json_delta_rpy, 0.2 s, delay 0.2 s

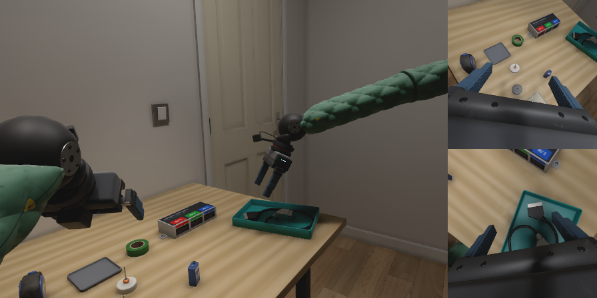R 787 -443 131, 37 30 -88, 64 -77 0, 108. L 848 51 221, 46 -59 -66, -79 -61 -1, 110. Camera 420 295 409, 56 -81 -18, -83 -56 -5

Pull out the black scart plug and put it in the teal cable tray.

{"right": {"position": {"x": -6.1, "y": 2.1, "z": 9.2}, "rotation": {"roll": 0.3, "pitch": 0.2, "yaw": -0.1}, "grip": 1.00}, "left": {"position": {"x": 0.0, "y": -0.2, "z": 0.0}}}
